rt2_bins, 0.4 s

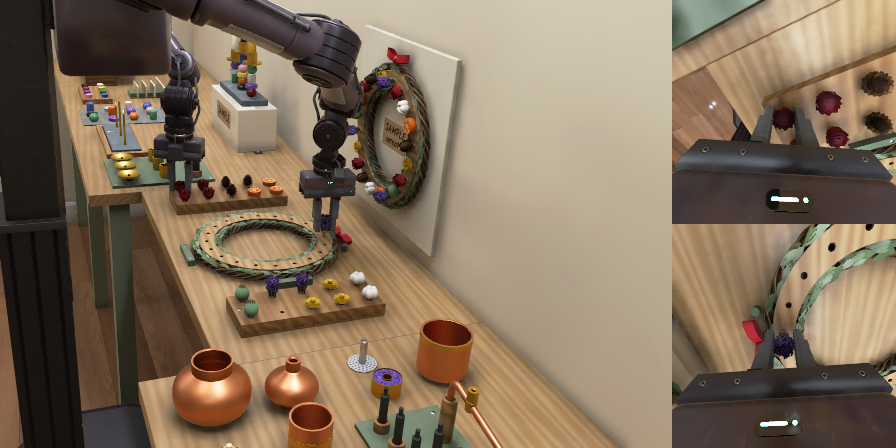R 463 -12 52, 0 0 -100, -100 5 0, 23. L 212 301 42, 0 0 -100, 90 -44 0, 27. Base. Camera -73 -1307 664, 37 84 -40, 93 -37 7

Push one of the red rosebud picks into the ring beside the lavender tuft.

0 128 128 125 129 128 165 254 128 128 128 128 128 128 255 128 128 128
